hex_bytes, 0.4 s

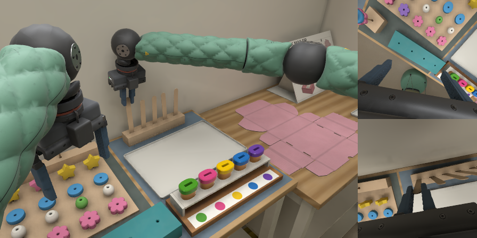R -180 428 795, -12 98 17, 80 0 60, 18. L -182 328 349, 0 100 0, 53 0 85, 110. Camera 601, -1 54 84, 100 1 0

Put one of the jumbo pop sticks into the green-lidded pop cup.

6787DA4CD800800800E89800800800800800800000
